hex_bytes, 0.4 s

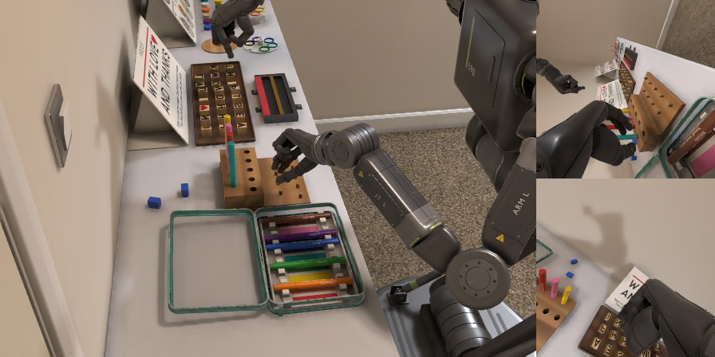R -91 599 1264, 0 100 0, -99 0 -13, 0, tips 21 44 80, 18 47 124, 6 44 75, -10 40 67, -22 39 60. L 20 736 987, -66 75 4, 8 13 -99, 19, tips 15 -30 125, 24 -64 126, 7 -64 125, -10 -40 66, -21 -39 59. Base. Camera 851, -1 61 80, 100 1 0

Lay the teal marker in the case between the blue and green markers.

7FC7FF800800800800FFF8008008008008008008008008008008008008008008007066B68046F02638C1CCC800800800800800800800800800800800800800800800800800800
